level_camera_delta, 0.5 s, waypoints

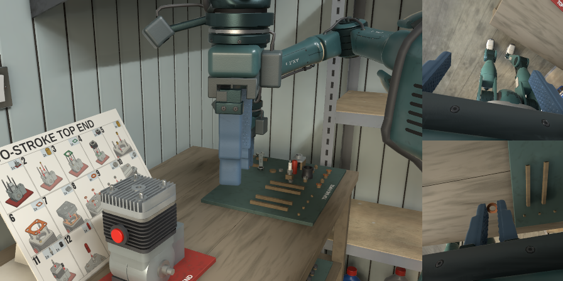R 85 360 997, 1 100 0, 41 0 91, 14. L 28 157 465, 0 100 0, 17 0 99, 110. Base. Camera 516, 0 29 96, 100 0 0

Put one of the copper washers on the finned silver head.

R389436351499507500496 L500500500500500500500 B500500500
